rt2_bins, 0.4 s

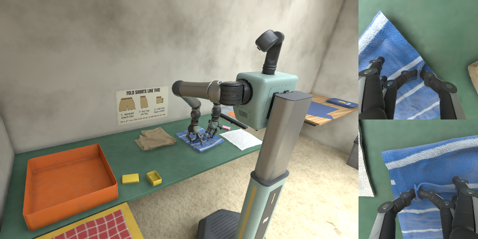R 492 -109 37, 1 0 -100, -12 99 0, 2, tips 0 -13 143, 23 78 145, 0 7 143, -23 83 144. L 497 98 39, 1 1 -100, 63 78 1, 0, tips 0 10 144, 23 -77 146, 0 -7 145, -23 -77 145. Base. Camera -549 945 830, 75 -51 -42, -53 -84 7

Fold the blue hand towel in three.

0 129 128 126 128 128 128 255 128 124 130 128 133 125 128 134 132 128 132 126 129 129 127 128 128 128 255 128 131 130 128 122 124 128 124 130 128 122 125 128 128 128
